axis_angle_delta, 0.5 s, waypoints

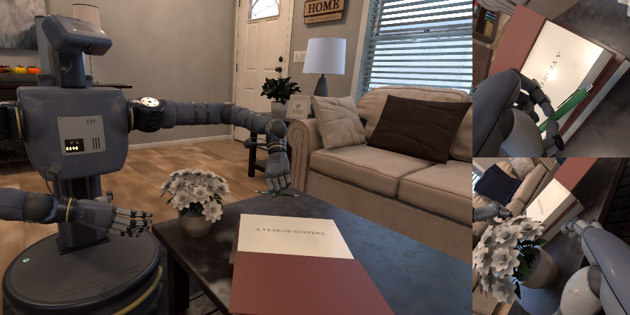R 350 67 129, -35 92 -17, 94 33 -13, 96, tips 15 -36 106, 21 129 108, 4 130 108, -13 131 104, -31 124 84. L 505 472 118, 23 16 -96, -58 82 0, 0, tips 18 -35 106, 19 -55 108, 6 -44 66, -10 -42 59, -22 -41 53. Camera 1105 -159 484, -76 58 -27, 60 80 4

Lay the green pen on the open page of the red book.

right position: 0.0 0.0 0.0; thumb: 0.0 0.0 0.0; index: 0.0 -0.1 0.0; middle: 0.0 0.1 0.0; little: 0.0 0.1 -0.1
left position: 10.1 -4.7 -0.9; rotation: 0.44 -0.89 0.08 0.4; thumb: 0.0 -0.5 -0.2; index: 0.0 0.5 -0.3; middle: 0.0 0.0 -0.3; ring: 0.0 -0.1 -0.2; little: 0.0 -0.1 -0.2
